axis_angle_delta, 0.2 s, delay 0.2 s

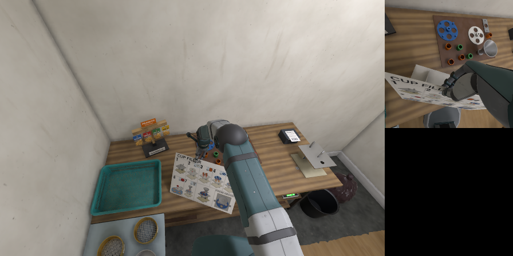R 584 263 254, -50 33 -80, 67 -44 -60, 0, tips 13 39 124, 23 49 124, 3 56 126. Base. Camera 20 188 1128, 68 12 -72, 18 -98 0

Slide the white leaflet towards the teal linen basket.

position: -0.1 0.4 0.3; rotation: 0.03 -0.08 -1.00 1.8; thumb: 1.2 3.5 -1.9; index: -0.3 -1.6 -0.9; middle: 0.2 -1.7 -0.9
base: 0.0 0.0 0.0
